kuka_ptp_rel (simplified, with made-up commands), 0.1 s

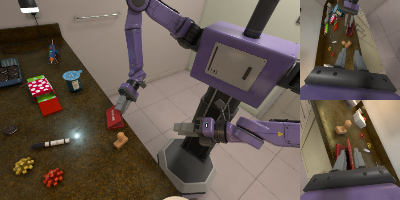R joints 135 39 -18 130 145 -73 -54, 467 -311 971, 87 32 -36, 47 -33 82, 26. L joints 115 45 54 122 -43 -11 76, 452 -18 1080, 20 -83 -52, -52 36 -77, 26. Torso joints 826. Camera 808 93 1525, -60 -43 -68, -64 76 9

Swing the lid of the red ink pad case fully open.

R: PTP_REL {A1 -0.05, A2 0.03, A3 0.00, A4 -0.05, A5 -0.05, A6 0.00, A7 0.03}
R: GRIP(5.8)
